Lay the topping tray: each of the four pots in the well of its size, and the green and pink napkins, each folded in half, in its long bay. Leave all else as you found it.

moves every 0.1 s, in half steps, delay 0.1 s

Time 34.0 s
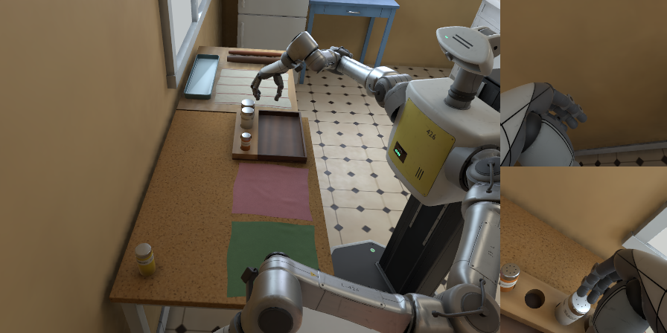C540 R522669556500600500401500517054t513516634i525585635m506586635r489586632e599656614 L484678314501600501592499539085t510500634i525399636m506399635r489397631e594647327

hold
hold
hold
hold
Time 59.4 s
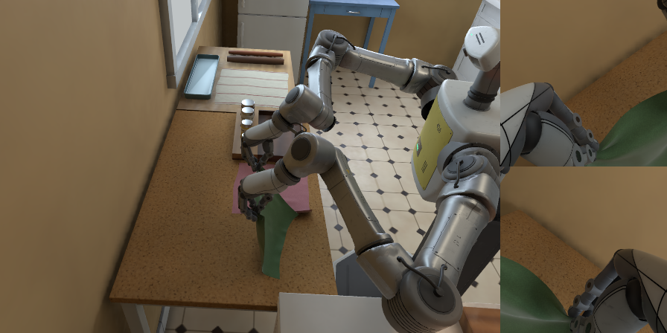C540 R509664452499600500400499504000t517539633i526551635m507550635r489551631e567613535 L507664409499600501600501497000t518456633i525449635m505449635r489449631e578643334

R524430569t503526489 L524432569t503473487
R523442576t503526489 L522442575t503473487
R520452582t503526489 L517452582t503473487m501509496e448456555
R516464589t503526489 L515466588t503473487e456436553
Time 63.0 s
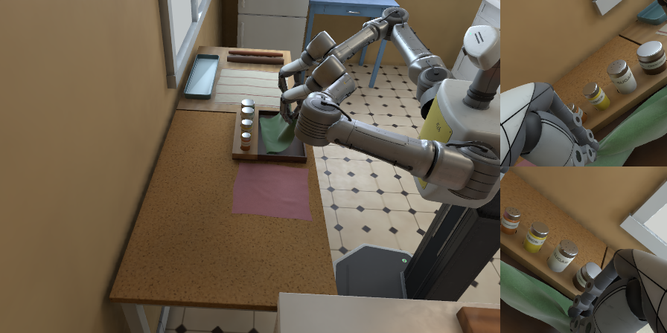C540 R546679578500600501400500504000t517539633i526551635m507550635r489551631e649617618 L544679534500600500600500496000t518456633i525449635m504450635r489449631e547624445

R562554494t503526489 L564552495t503473487e507524524
R555548495t503526489 L555546495t503473487e509504523
R542536497t503526489 L541536496t503473487e510492521
R527522496t503526489 L527522496t503473487
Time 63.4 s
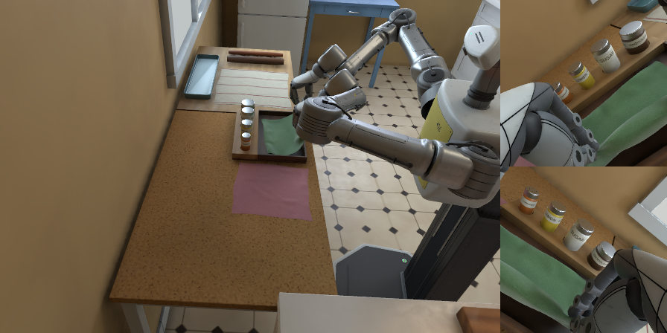C540 R558690578500600501400500504000t517539633i526551635m507550635r489551631e659618619 L556690533500600500600500496000t518456633i525449635m504450635r489449631e548626449

Rt503526489 Lt503473487
R503500497t503526489 Lt503473487
Rt503526489 L500498497t503473487
Rt503526489 Lt503473487
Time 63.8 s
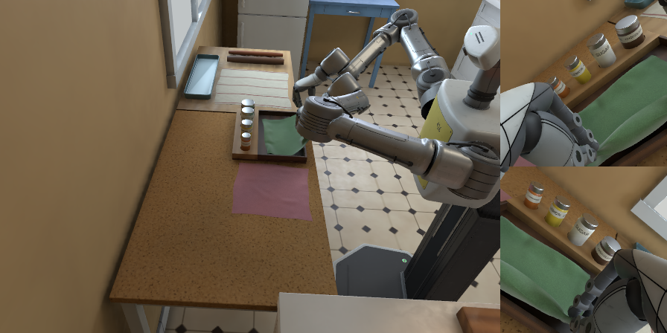C540 R560692578500600501400500504000t517539633i526551635m507550635r489551631e661618619 L558692533500600500600500496000t518456633i525449635m504450635r489449631e549626451

Rt503526489 Lt503473487
Rt503526489 Lt503473487
R500496494t503526489 L501498496t503473487
Rt503526489 Lt503473487
Rt503526489 L501498496t503473487
Rt503526489 Lt503473487
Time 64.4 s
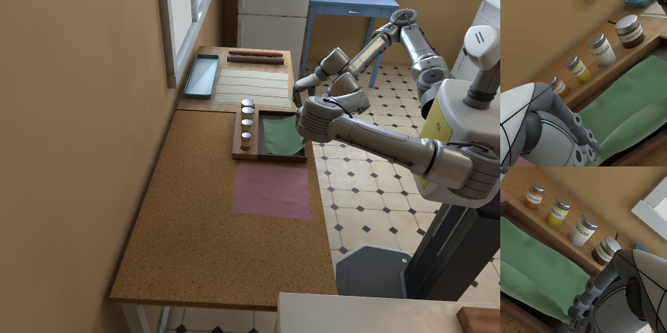C540 R560692577500600500400500504000t517539633i526551635m507550635r489551631e660618619 L558692533500600500600500496000t518456633i525449635m504450635r489449631e549626451

Rt503526489 Lt503473487
R497498497499500501500t503526489 L497498497t503473487
R479500496500498503500t503526489 L482500496500496503500t503473487
R458502497500494506500t503526489 L462504496500492506500t503473487
R439506496500492508500t503526489 L445508496500490508500t503473487
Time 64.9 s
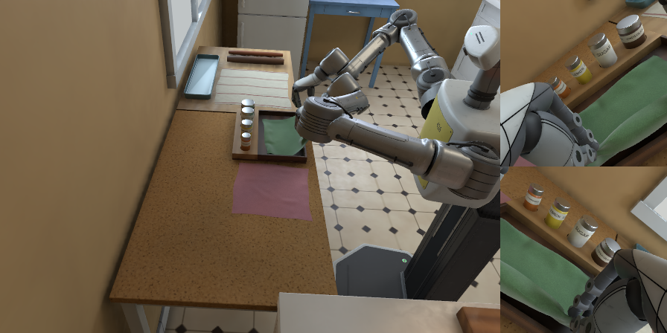C540 R558692577500600500400500504000t517539633i526551635m507550635r489551631e659619619 L557692533499600500600501497000t518456633i525449635m504450635r489449631e549626450

R431510496501490510500t503526489e445524499 L436514496500490511500t503473487
R431516496500492511500t503526489 L439520496501494513500t503473487
R436522496500496511500t503526489 L446526495501496513500t503473487e499510499
R445532496500498514500t503526489 L452534495501498513500t503473487
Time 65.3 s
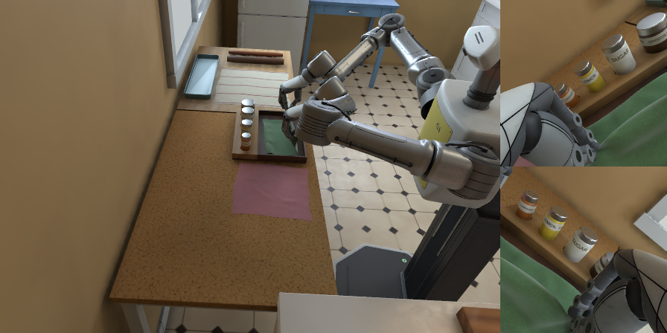C540 R543695577493600500400493497000t517539633i526551635m507550635r489551631e648624619 L543696532492600499600508503000t518456633i525449635m504450635r489449631e548628449

R450538496500500514500t503526489 L456536496500500511500t503473487
R458542497500500511500t503526489 L462538496500500508500t503473487
R465540496t503526489 L469536497t503473487
R473536496t503526489 L476534496t503473487
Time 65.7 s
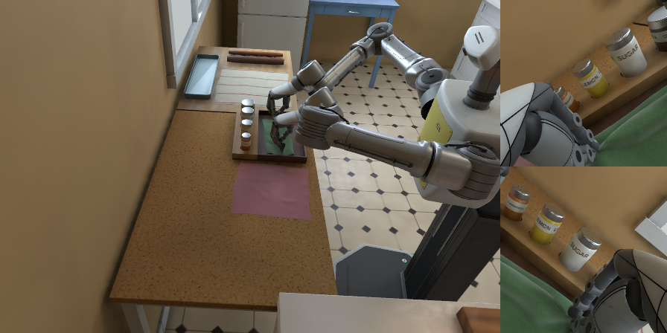C540 R532703576486599499401486496000t517539633i526551635m507550635r489551631e640634619 L533703532485599499599515504000t518456633i525449635m504450635r489449631e548632449

R479530496t503526489 L482526496t503473487
R490516496t503526489 L491514497t503473487
Rt503526489 Lt503473487
R501498499t503526489 L503502497t503473487
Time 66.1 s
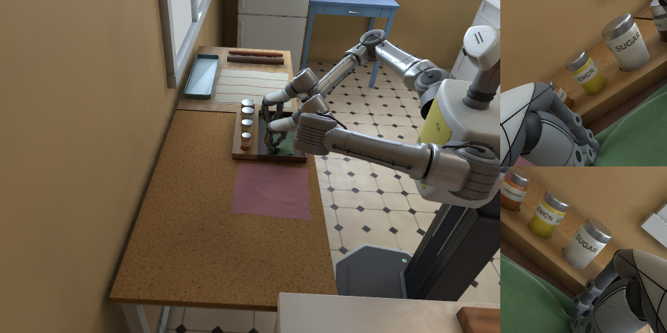C540 R527709576485599499401485496000t517539633i526551635m507550635r489551631e636639618 L528709532484599499599516504000t518456633i525449635m504450635r489450631e547636449

Rt503526489 Lt503473487
Rt503526489 Lt503473487
Rt502525490i494484492 Lt503474488i495516492r500499500
Rt501516494i497494496m500501498r500507501 Lt501485494i498504498m502500498r500496500
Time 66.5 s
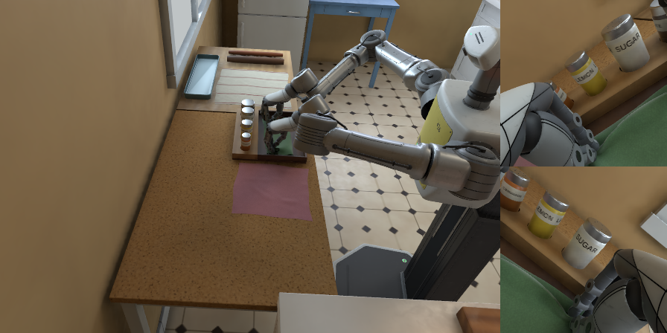C540 R527709576484599499401484496000t517539633i526551635m507550635r489551631e636640618 L529709532484599499599516504000t518456633i525449635m504450635r489450631e547636449

Rt498497500i500511501m500515501r500517501 Lt498505499i500488501m502485501r499477503
Rt497483501i500526501m500526501r500528502 Lt496521501i502477501m501471503r500473501
Rt496479502i501525500m499522501r500520500 Lt496526502i500477501m501478501r500481500
Rt497485501i499518500m499514500r500509499 Lt497519501i499484499m501487499r500493498
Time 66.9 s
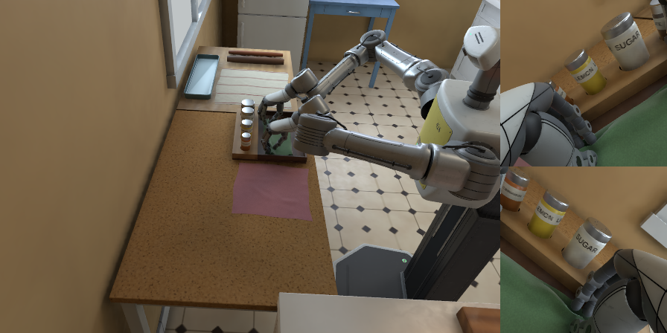C540 R527709576484599499401484496022t515531633i526569636m507570636r489573633e636640618 L528710532484599499599516504020t516467634i526433636m505429637r489427633e547636449

Rm500508500r500504498 L503496497i499491499m501495498r500495499
Rt500499500i499501500m500506500 Li500496499
Rm500506500 Lt500503500i500498500m500498500
Rr500501500
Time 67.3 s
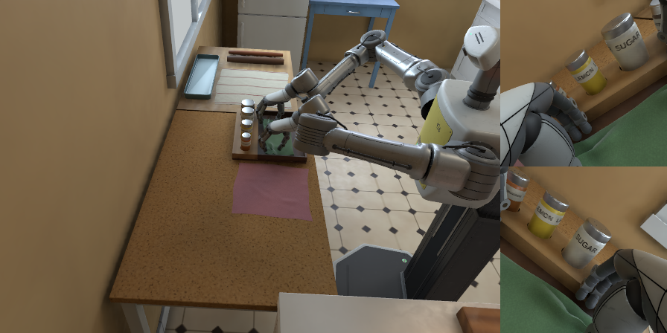C540 R527709576484599500401484496041t514521634i525580635m506577634r489580631e636640618 L529710532484599499599516504043t514479634i525420635m506420635r489420631e547636449

Rm500506501
Rm501506502 L500500497t500501501
R499500499 L499500499t500500501
R497500497 L497500497
R494500497 L494500497t500499500
R491500497m500506502 L494500497
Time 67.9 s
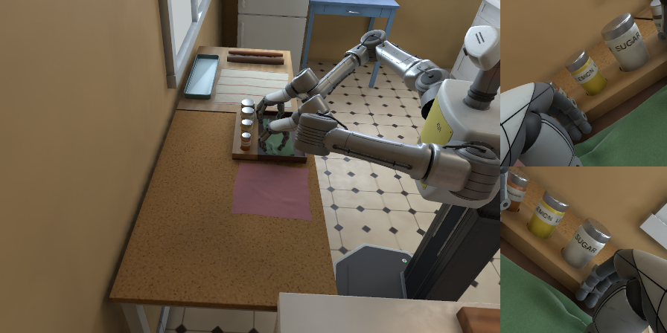C540 R527709576484599500401484497041t514521634i525579635m507578635r489580631e636640618 L528709532484599499599516504044t513480634i525420635m506420635r489420631e547636449

R491498497m500508502 L494498497t500498500
R494490497 L496490499
R497480497m500511503 L499478499500502500500
R503464497500502497500m500511502 L503462497500504497500
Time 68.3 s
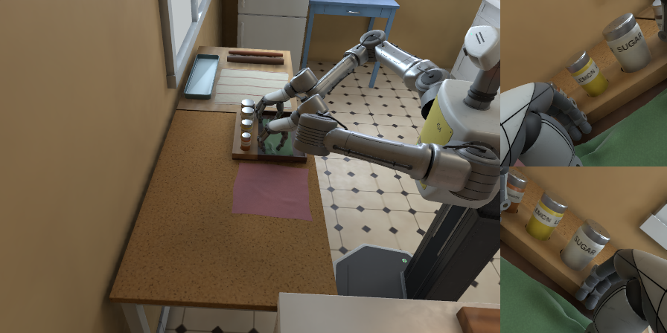C540 R526708576484599500401484497041t514521634i525579635m507577635r489580631e635640618 L527709532485599499599515504042t514479634i525420635m506420635r489420631e547636448

R510448496500506494500 L506444494500506494500e497458489
R520426491501508490500m500499500e500444497 L508422489501508490500e494442477
R524414481501510487500m500494499e499434496 L508408477501510487500
R518420453500508489500m500493499e482452490 L505420449500508489500
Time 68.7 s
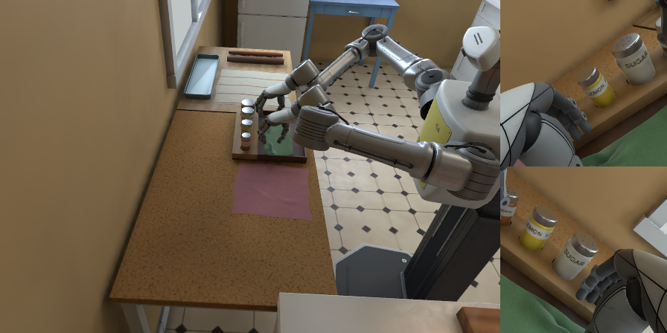C540 R527698576488599500401488500045t514521634i525579635m507587637r489580631e636632618 L528698531489599500599511500042t514478634i525420635m506420635r489420631e546627444

R507440425500504492500m500496499 L498444419499504493500
R497460407501502493500 L491466401500502494500
R492478397501500493500 L488482393500500494500
R492486394 L489488391e492486400
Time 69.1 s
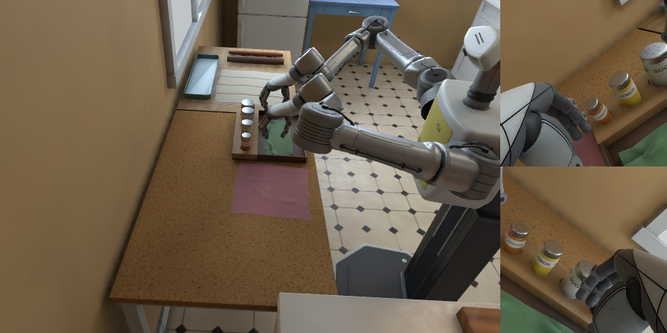C540 R530685562494600500400494504042t514521634i525579635m507580636r489580631e629625615 L528685516494600501600506495042t514478634i525420635m506420635r489420631e542619427

R491486395500500497500 L492488391499500496500e499482398
R491486395499500496500 L492488391497500494500
R487488397500500494500 L485490390
R475490400e412500438 L473492394499500496500
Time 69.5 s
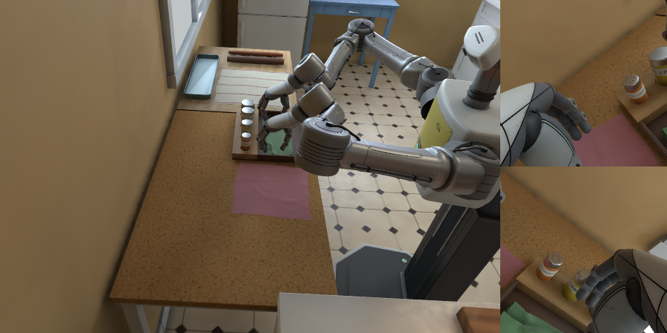C540 R527683540498600500400498504042t514521634i525579635m507580636r489580631e613626607 L526682494497600501600503495042t514478634i525420635m506420635r489420631e542616404

R465494401500500497500e415502435 L460496398500500494500
R453496408500502497500e416506428 L444500408499502496500
R442500417500506500500e422508425 L434502418499504499500
R432504430500506503500 L427504431500506500500
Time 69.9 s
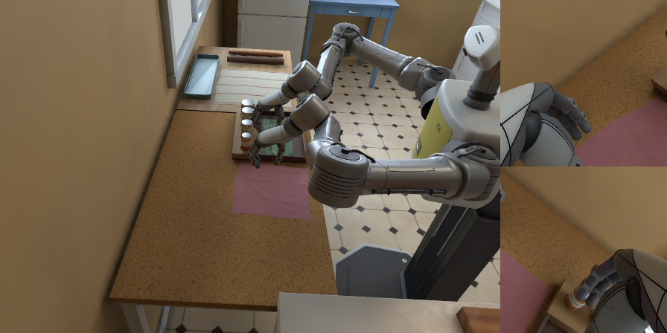C540 R520681519501600500400501505042t514521634i525579635m507580636r489580631e594627594 L517681472500600500600500494042t514478634i525420635m506420635r489420631e546615382

R432504441500506503500 L426504441
R446504458 L440504458500504500500
R464502473 L459502473
R483500489500502503500 L482500487
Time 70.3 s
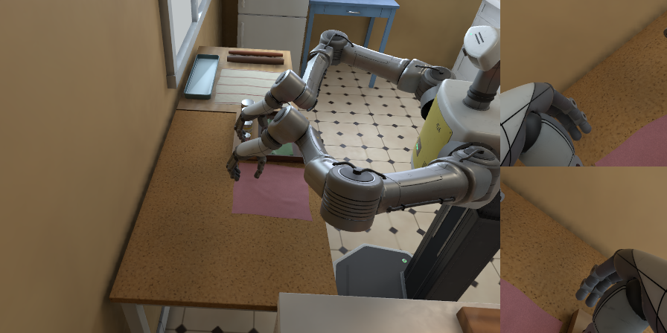C540 R507683507501600500400501509042t514521634i525579635m507580636r489580631e582628579 L503682460501600500600499491042t514478634i525420635m506420635r489420631e550617371

L497498497500500503500
R503498503499500501500
hold
hold
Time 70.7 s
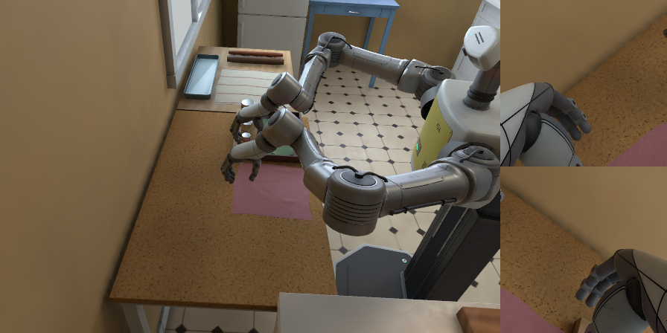C540 R503683504500600500400500510042t514521634i525579635m507580636r489580631e580629577 L499683458500600500600500490042t514478634i525420635m506420635r489420631e551618369

R503498500
R504498501 L503498503e497496509
R503498503
L503498503
